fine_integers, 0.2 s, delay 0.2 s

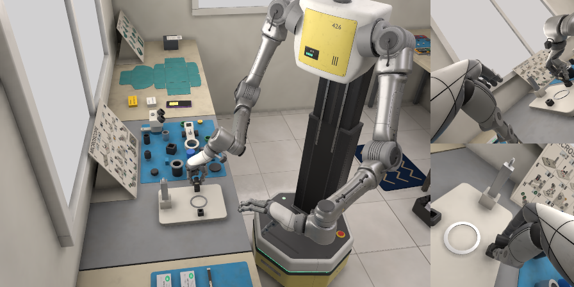R 611 -205 815, 2 4 -100, 78 -62 -1, 4, tips 16 36 134, 17 65 136, 7 49 68, -11 46 60. L 672 158 927, 30 -68 -67, -27 61 -74, 104, tips 9 10 133, 25 -112 135, 6 -113 135, -11 -113 131. Base. Camera 1396 696 1891, -57 -57 -59, -71 70 1
61126,-20544,81466,-28066,-13579,-517,436,1621,3611,13375,1678,6468,13553,709,4866,6751,-1084,4629,5980,67187,15754,92728,-5645,26629,-11888,10370,876,996,13308,2489,-11243,13486,650,-11260,13530,-1137,-11325,13129,0,0,0

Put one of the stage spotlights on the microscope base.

61136,-20548,81489,-28069,-13560,-525,472,1618,3496,13378,1679,6558,13551,700,4845,6815,-1081,4582,6059,67191,15727,92742,-5641,26636,-11866,10370,877,989,13310,2491,-11247,13484,652,-11255,13531,-1137,-11329,13127,0,-3,4
